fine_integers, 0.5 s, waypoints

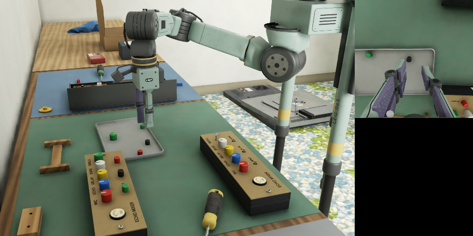R 661 49 89, -1 0 -100, -2 100 0, 30. Base. Camera 854 943 487, -27 -88 -40, -95 30 -1
66148,4937,8916,346,-31329,-73,2984,0,0,0

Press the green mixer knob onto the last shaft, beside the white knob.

74751,-2373,6304,495,-31410,-35,2984,7,5,0
